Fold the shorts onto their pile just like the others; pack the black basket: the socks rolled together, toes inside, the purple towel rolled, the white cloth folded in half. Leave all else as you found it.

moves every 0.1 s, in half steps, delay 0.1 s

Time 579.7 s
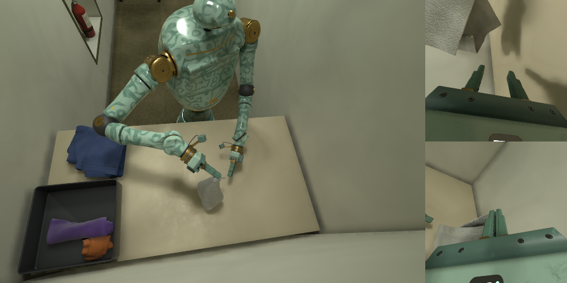C565 R526696301582526450493416445002e413695352 L549773323475538411526591531050e574742443

R543498508500492500500 L538498515500492500500 B500500479
R546500509500492500500 L543500514500490500500e499510524 B500500477
R548500507500490500500 L541500515500490500500e495512525 B500500476
R549498509500490500500 L541498515499490498500 B499500477
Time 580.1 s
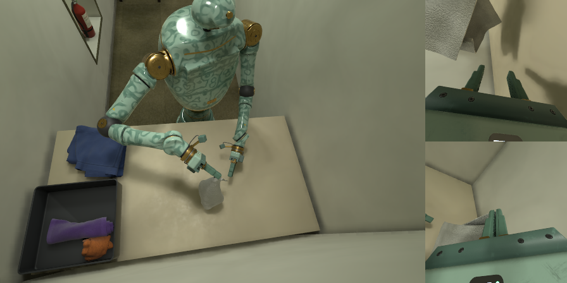C565 R526696302582526449493416445002e414699354 L549773323475538411526591531050e575744443

R552498509500490500500 L544500516499490498500 B499500476
R552498509500490500500 L545498517498490501500 B500500476
R552500506500490500500 L545500517498490501500 B500500475
R550500508500490500500 L546500514500490500500 B500500475
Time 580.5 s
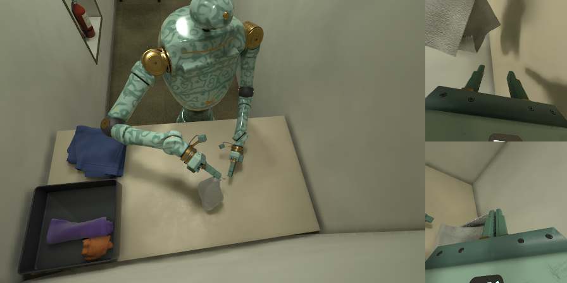C565 R526696302582527450494416445002e416703356 L549772323475537410526592531050e575746443

R550498510500490500500 L544500516500490500500 B500501475
R552498509500490500500 L544498516500490500500 B499501476
R555498509502490499500 L545500517500490500500 B499500476
R552498509500492500500 L544498516500490500500 B500500476
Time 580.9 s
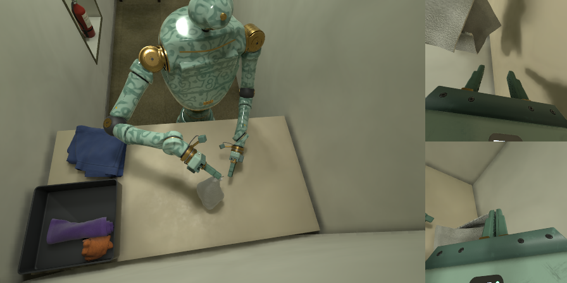C565 R526696302582527450494417445002e418704358 L549773323475537411526591531050e576747443

R546498509499492498500 L541500515500490500500e496506524 B500500476
R548500507500490500500 L543500514500490500500 B500500476
R546500509500490500500 L541498515500490500500 B500500477
R546498509500492500500e538508487 L540498514500490500500 B500500478
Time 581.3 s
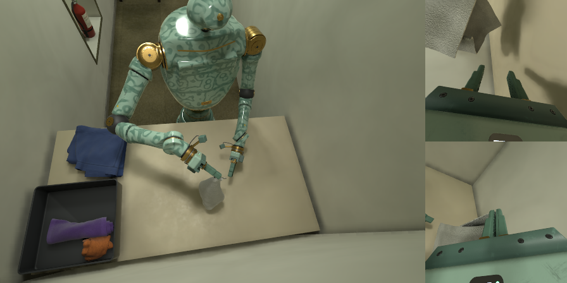C565 R526696302582526450494417445002e419704361 L549772323475537411526591531050e576748443

R545498507500492500500 L537500513500492500500 B499500479
R544498506500492500500 L539500512499492498500 B499500479
R540498508499492498500 L537500513500492500500 B500500480
R538500508500492500500 L534498513500492500500 B500500481
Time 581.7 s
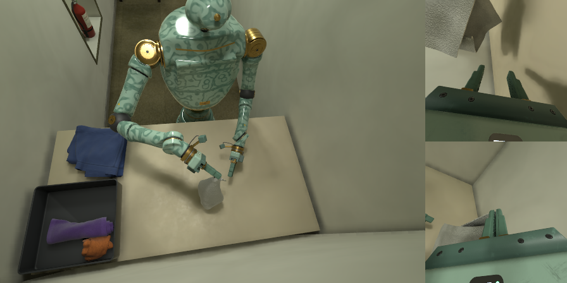C565 R526696302582527450494417445002e421705363 L549773323475537411527591531050e577749443

R538500505500492500500 L530500511500492500500 B500500483
R535498505500494500500 L529500510500492500500 B500500484
R532498507500494500500 L526498510500494500500 B500500485
R528500506 L526498510500494500500 B500500486
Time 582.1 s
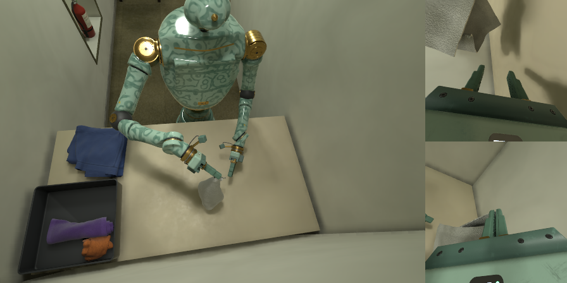C565 R526696302582526450494417445002e422705365 L549773323476538411526591531050e577749443

R525498505500496500500 L522500508 B500500488
R522498505500496500500 L519500508500496500500 B500500489
R521498503500496500500 L518498506500496500500 B500500490
R515500503500496500500 L514498504500496500500 B500500492
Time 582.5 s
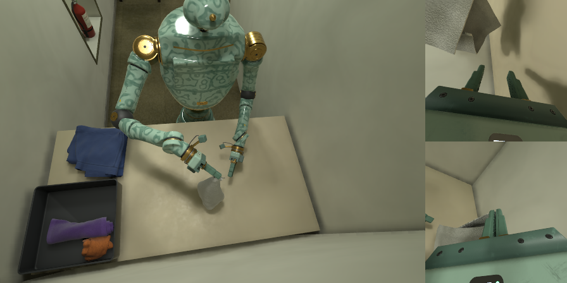C565 R526696302582527449493417445002e423705367 L549773323475538411526591531050e578749443

R513500503 L511500504 B500500493
R511500504500498500500 L509500505500498500500 B500500495
R507498502 B500500496
R504498502 L504500502
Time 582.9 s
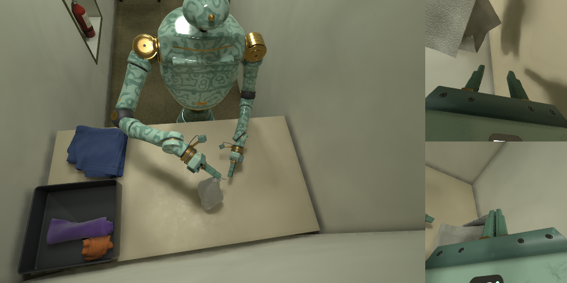C565 R526696302582527450494417445002e423704367 L549773323475538411526591531050e578749443

hold
hold
R500498500
hold
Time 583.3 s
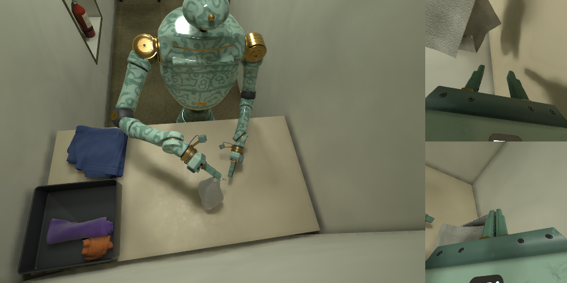C565 R526696302582527449493417445002e423704368 L549773323475538411526591531050e579749442

hold
hold
hold
hold
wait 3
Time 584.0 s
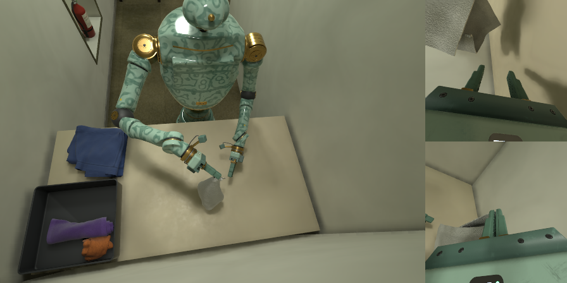C565 R526696302582527449493417445002e423704367 L549773323475538411526591531050e579749442

hold
hold
hold
hold
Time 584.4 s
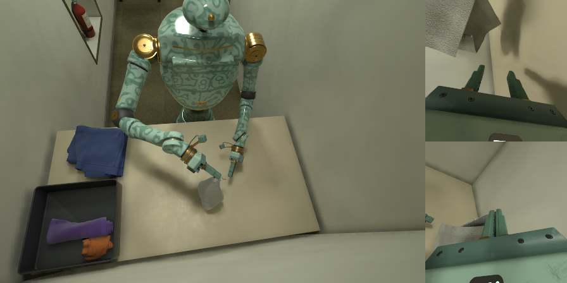C565 R526696302582527449493417445002e423704367 L549773323475538411526591531050e579749442

hold
R496498508500498500500 L505496506505502509500
R494498515500496500500 L509494514507504518500
R494500518502494499500 L511492517508504522500
R494500518502494499500 L511492517508504522500
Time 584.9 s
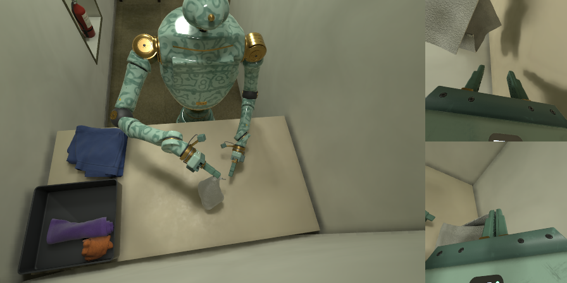C565 R525696303583527450494417445002e422704368 L550772324472539412521592533050e583749443

R494498518502494499500 L510492515508504522500
R493498516 L507492515508504522500
R494500518502494499500 L507492515509506521500
R494498518 L507492515509506521500
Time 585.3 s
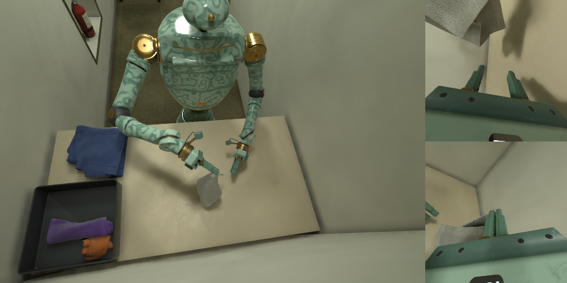C565 R524696307585527454496417444002e418704369 L552770328462538416505592540050e595745443

R493498516501494502500 L507492515508504522500
R494498518501494502500 L507490515508504522500
R494500518502494499500 L506490516509506521500
R493500516502496499500 L503490516508506522500e539478497
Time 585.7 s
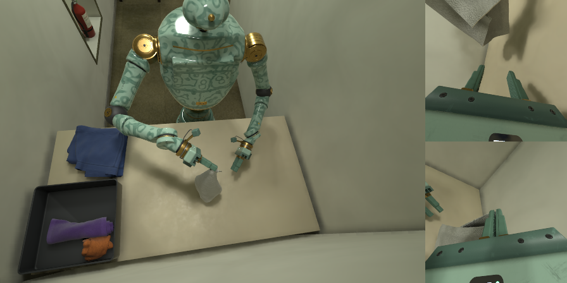C565 R522695310586527458498418443002e416703370 L553769331454537419493589545050e602742443

R493498516502494499500 L500490516508504522500e536478496
R494498518500494500500 L500490516508504522500e540472492
R494500518500494500500 L501490514508506522500e541470490
R494500518502494499500 L501490514509506521500e536472491
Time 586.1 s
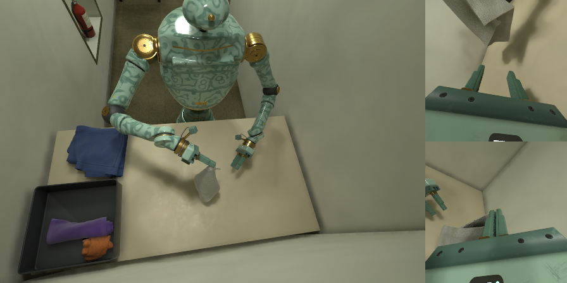C565 R521696314588527461500418443002e413703371 L554767334446534423480584551050e610737442

R494498518 L499490514509504521500e527478496
R493498516500496500500 L497488515509504521500
R491498518501494502500 L496490517511506520500
R494498518503494500500 L494490515512508518500
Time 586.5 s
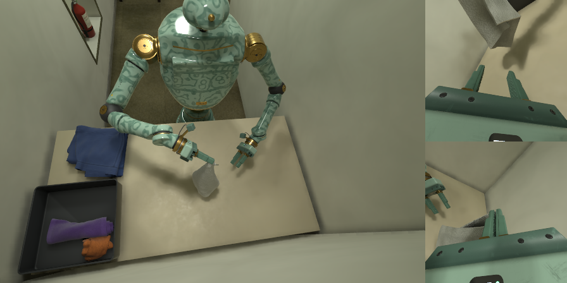C565 R519696317590527464501418442002e411703373 L554765337439530427469576557050e616732442

R494498518502494499500 L493490514514508517500
R493498516502494499500 L494490515514510514500
R493498516500494500500 L493490516516510513500
R494500518500494500500 L493492516517510514500
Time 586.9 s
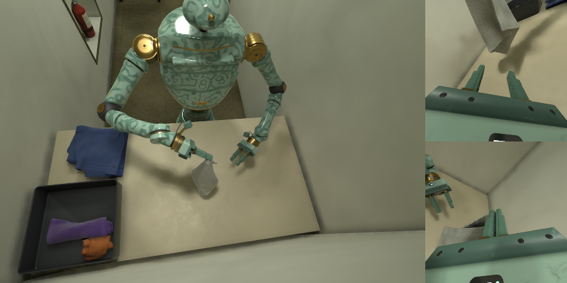C565 R518695321591527469503419441002e408703374 L553763340431529434464566566050e617731442

R494500518 L493492516517510514500
R493500516502496499500 L494490515516510513500
R492498519502494499500 L493490516516510513500
R494498518502494499500 L493492516517510514500
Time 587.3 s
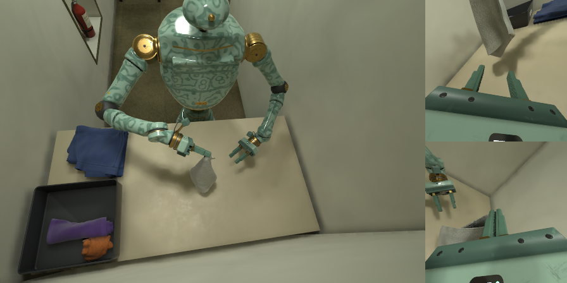C565 R516696324592526472505419441002e406703375 L552761343423529443463553576050e619730441

R494498518501494502500 L493490516517510514500
R493500516501494502500 L493488516516510513500
R493498516502494499500 L493488516516510513500
R494498518502494499500 L490490516517510514500
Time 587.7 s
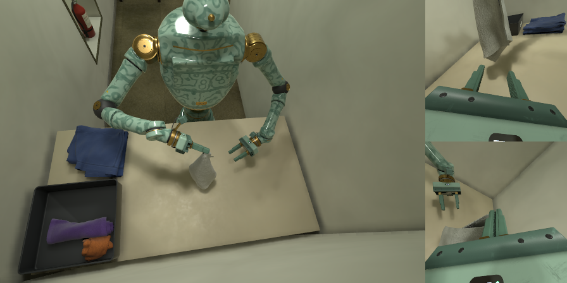C565 R515696328593527476508420441002e404702377 L550759347417527452464539585050e620728439

R494500518 L490490516517510514500
R493500516500496500500 L490490516514510514500
R492498519502494499500 L488488517516510513500
R492498519502494499500 L488488517517510514500
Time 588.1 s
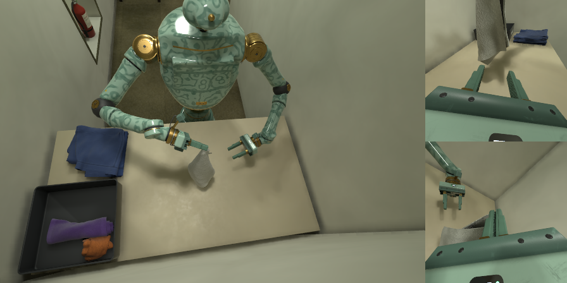C565 R513695332594526480509420440002e401703379 L548757351410523462467522592050e620727437

R493500516500494500500 L487488516517510514500e504494489
R493500516500494500500 L487488516517510514500
R494498518503494500500 L487488516516510513500
R494498518 L487488516516508513500
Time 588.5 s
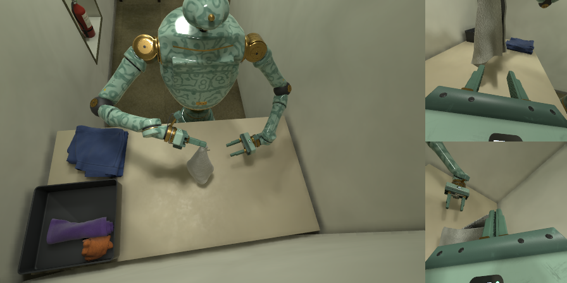C565 R512696335595526483511420440002e400703380 L545755354406518470471508595050e621727436

R496498511500496500500 L492492509509506508500e492508499
Le493508501
hold
L500500500
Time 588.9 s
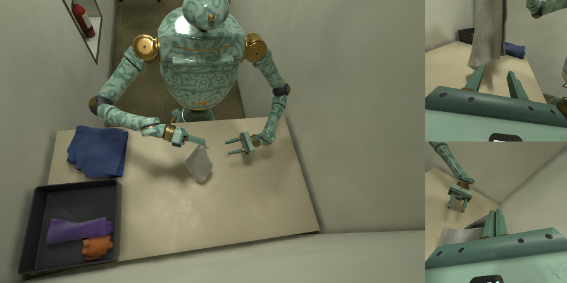C565 R511695337596526486513421440002e399703381 L544753356404514476475500597050e620728435

hold
hold
hold
hold
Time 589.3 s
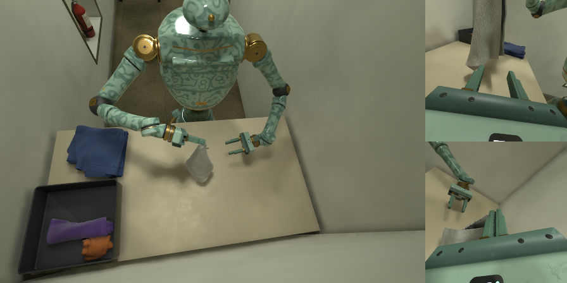C565 R511695337596526486513421440002e399703381 L544753356404514476475500597050e620728435

hold
hold
hold
hold
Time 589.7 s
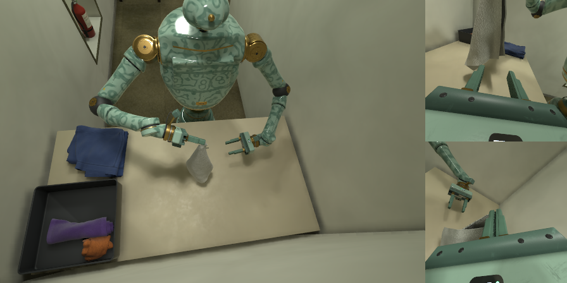C565 R511695337596526486513421440002e399703380 L544753356404514476475500597050e620728435

hold
hold
hold
hold
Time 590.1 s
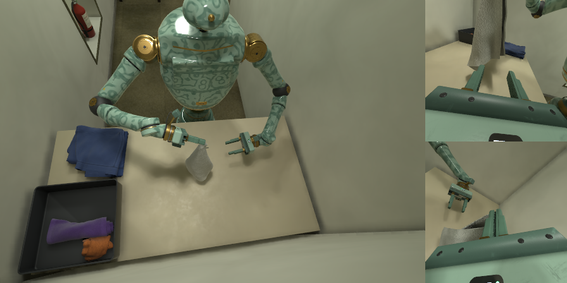C565 R511695337596526486513421440002e399703380 L544753356404514476475500597050e620728435

hold
hold
hold
hold
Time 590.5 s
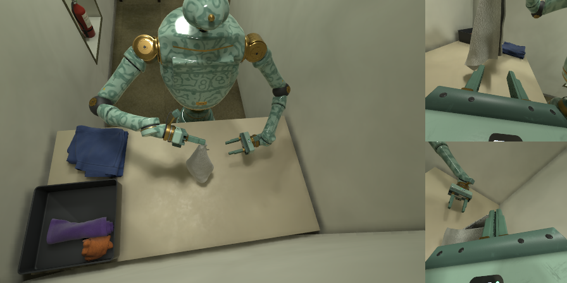C565 R511695337596526486513421440002e399703381 L544753356404514476475500597050e620728435

hold
hold
hold
hold
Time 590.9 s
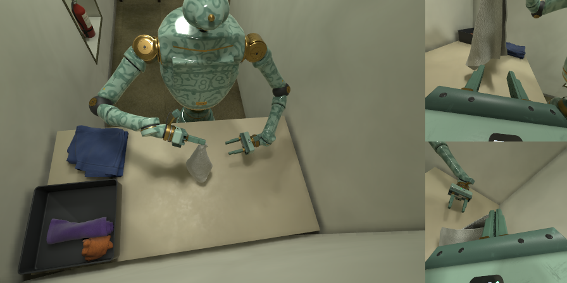C565 R511695337596526486513421440002e399703381 L544753356404514476475500597050e620728435

hold
hold
hold
hold
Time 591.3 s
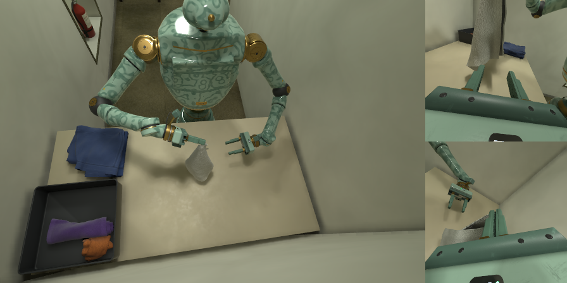C565 R511695337596526486513421440002e399703381 L544753356404514476475500597050e620728435

hold
hold
hold
hold
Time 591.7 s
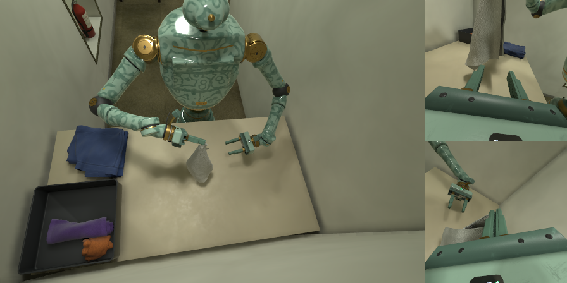C565 R511695337596526486513421440002e399703381 L544753356404514476475500597050e620728435

hold
hold
hold
hold
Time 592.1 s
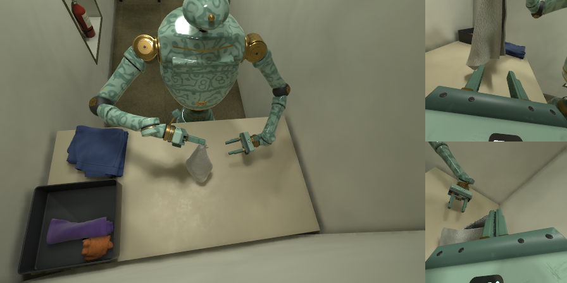C565 R511695337596526486513421440002e399703381 L544753356404514476475500597050e620728435

hold
hold
hold
hold
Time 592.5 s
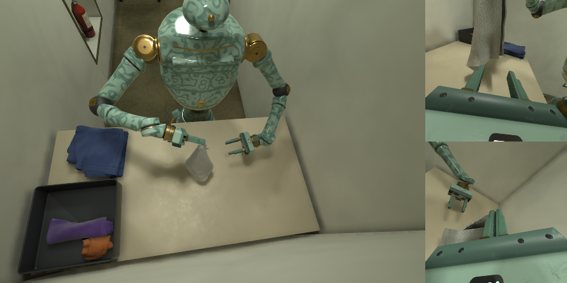C565 R511695337596526486513421440002e399703381 L544753356404514476475500597050e620728435

hold
L484490500500500497497
L469482500501500494500
L464482501502500493500
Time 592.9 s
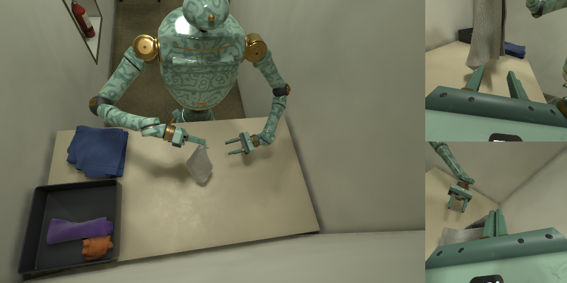C565 R511695337596526486513421440002e399703380 L542753355404515476476500597050e620728435

L466484500502502493500
L466486497502502493493
L466488497502502493492
L466490500502502493500
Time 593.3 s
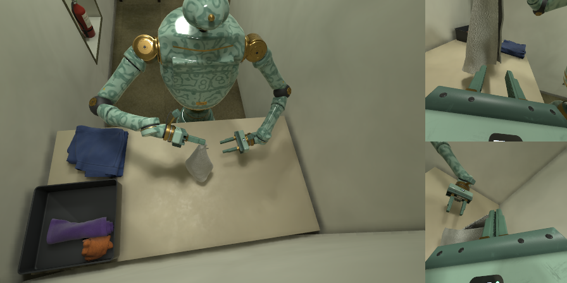C565 R511695337596526486513421440002e399703381 L535749355405520477476500597042e620726431

L465494498502502493497
L466496497502502493500
L466498494502502493500e494492471
L466500494
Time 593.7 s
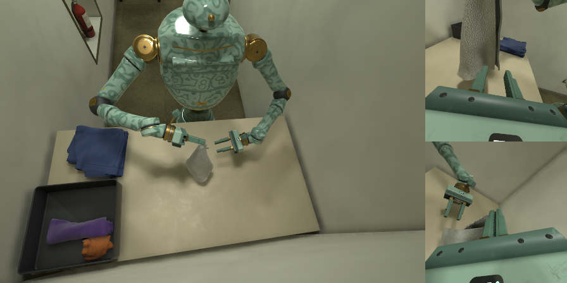C565 R511695337596526486513421440002e399703380 L527748354406525479478500598036e618726426

L466502494
L466504494
L465506492
L465508492
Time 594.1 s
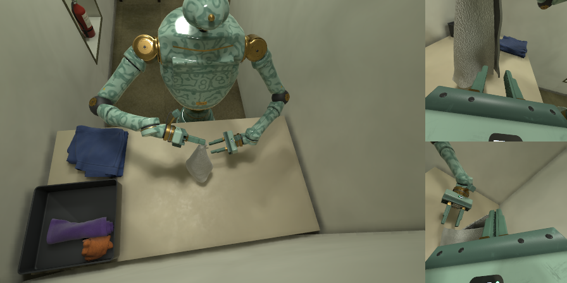C565 R511695337596526486513421440002e399703381 L520748353406527479478499598036e615726421

L466512494
L465514492
L466514494
L479508497
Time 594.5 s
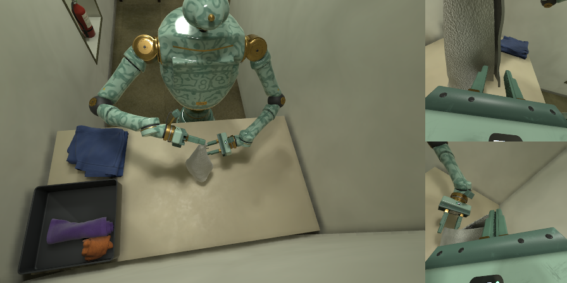C565 R511695337596526486513421440002e399703381 L512751351406527480479499598036e610729418

L494502499
hold
hold
hold
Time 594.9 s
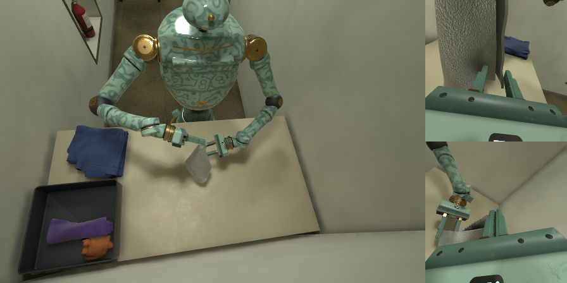C565 R511695337596526486513421440002e399703381 L509752350406527479478499598036e607730417

hold
hold
hold
hold
